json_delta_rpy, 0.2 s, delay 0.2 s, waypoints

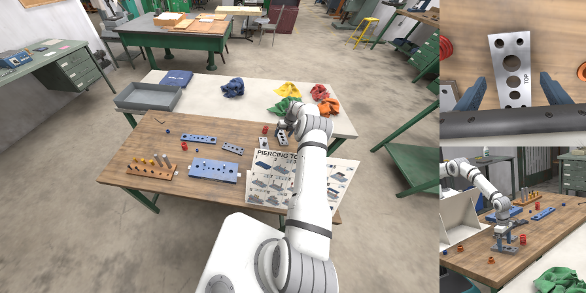R 785 83 34, -1 0 -100, 43 -90 0, 82. Base. Camera -8 182 766, 56 26 -79, 42 -91 0

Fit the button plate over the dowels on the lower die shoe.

{"arm": {"position": {"x": -1.8, "y": -0.8, "z": -18.0}}, "base": {"forward": 0.4, "left": 0.0, "turn_left": 0.0}}
